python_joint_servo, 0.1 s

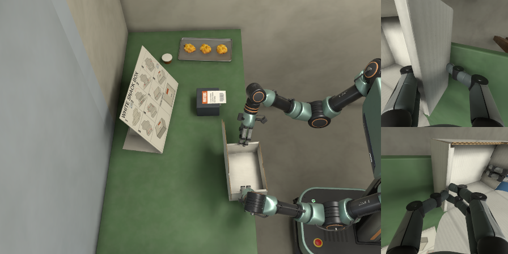R joints 28 0 94 29 -106 -86, 577 -125 865, 21 47 -86, -20 88 44, 0, tips 0 0 141, 12 15 149, -12 9 147. L joints 26 -2 87 26 -104 -75, 561 118 802, 10 -45 -89, -8 88 -46, 6, tips 0 11 143, 12 -12 145, -12 -12 145. Torso joints 641. Base. Camera 653 796 2368, 9 -55 -83, -100 -7 -6
right.servo_j([0.487, -0.005, 1.641, 0.510, -1.851, -1.506])
right.gripper.move(0.000)
right.move_thumb(0.000, 0.000, 0.141)
right.move_index(0.012, 0.015, 0.149)
right.move_middle(-0.012, 0.009, 0.147)
left.servo_j([0.449, -0.037, 1.511, 0.451, -1.818, -1.311])
left.gripper.move(0.006)
left.move_thumb(0.000, 0.011, 0.143)
left.move_index(0.012, -0.012, 0.145)
left.move_middle(-0.012, -0.012, 0.145)
torso.move(0.641)
base.move(0.000, 0.000, 0.000)

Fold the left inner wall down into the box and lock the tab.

right.servo_j([0.476, -0.018, 1.597, 0.473, -1.833, -1.525])
right.move_thumb(0.000, -0.003, 0.143)
right.move_index(0.012, 0.003, 0.145)
right.move_middle(-0.012, 0.001, 0.145)
left.servo_j([0.374, -0.055, 1.597, 0.401, -1.733, -1.369])
left.gripper.move(0.000)
left.move_thumb(0.000, 0.004, 0.141)
left.move_index(0.012, -0.005, 0.143)
left.move_middle(-0.012, -0.004, 0.142)
torso.move(0.640)
